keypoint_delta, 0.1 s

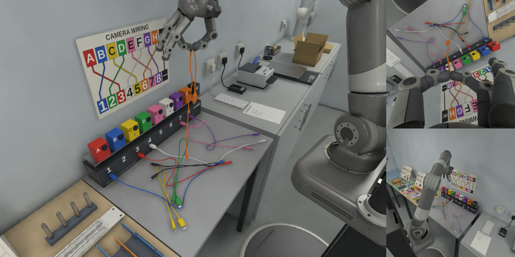R -2 229 722, -15 99 8, -91 -11 -41, 0, tips 0 -12 159, 30 95 176, 0 7 161, -30 94 176. Base. Camera 1558, 0 60 80, 100 -1 0

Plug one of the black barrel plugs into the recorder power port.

R500478491500500500500500500t500510494i500500500m500484490r500501500
